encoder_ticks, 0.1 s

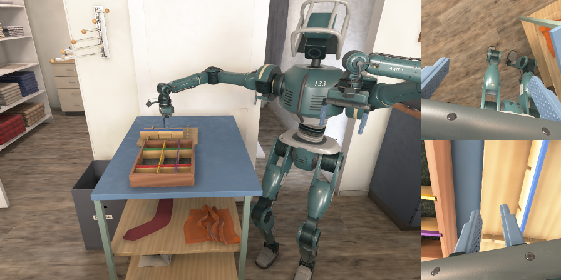R joints 74 90 -83 73 -86 82 13, 348 -645 105, 1 1 -100, -52 -86 -2, 26. L joints 131 54 -104 117 120 -98 62, 356 216 324, 0 0 -100, 0 -100 0, 110. Torso joints 401. Base. Camera 1282 389 650, -72 -56 -41, -62 79 1
2894,3075,1108,2877,1064,2977,2199,26,3543,2664,869,3377,3418,938,2753,110,401,0,0,2048

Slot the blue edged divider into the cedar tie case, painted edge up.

2879,3085,1107,2807,1077,2968,2254,26,3543,2664,869,3376,3418,938,2753,110,401,0,0,2048
